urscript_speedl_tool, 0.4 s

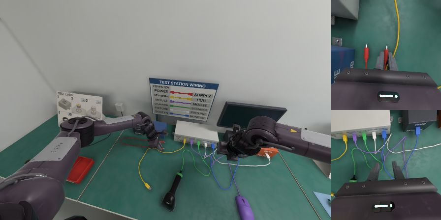R 296 530 296, 8 94 34, 98 0 -22, 36. L -37 694 432, 34 94 -5, -14 -1 -99, 10. Base. Camera 710, 0 63 77, 100 0 0

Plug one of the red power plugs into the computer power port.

speedl(in_tool([0.000, 0.000, 0.000, 0.00, 0.00, 0.00]), a=5) # right
rq_move(172) # right
speedl(in_tool([0.053, -0.007, -0.075, 0.07, 0.00, -0.14]), a=5) # left
rq_move(255) # left
set_base([0.000, 0.000, 0.000])
